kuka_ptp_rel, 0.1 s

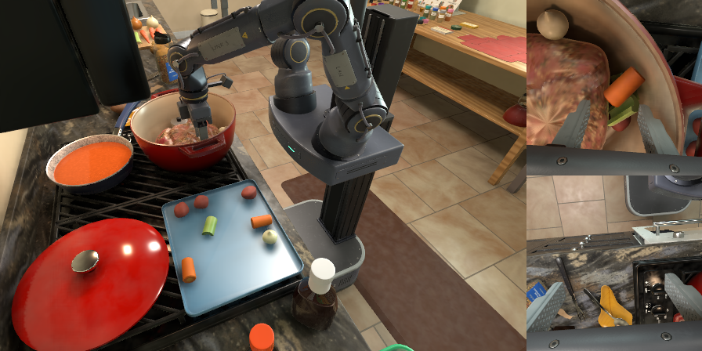R joints -4 -19 -6 98 -22 99 -6, 266 -345 302, 0 0 -100, 0 100 0, 110. L joints -12 36 18 93 -32 66 44, 464 62 95, 0 0 -100, 0 100 0, 52. Torso joints 588. Base. Camera 575 742 575, -29 -67 -68, -92 40 0

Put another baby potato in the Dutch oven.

L: PTP_REL {A1 -0.17, A2 -0.93, A3 0.27, A4 -0.67, A5 0.59, A6 1.50, A7 -0.49}
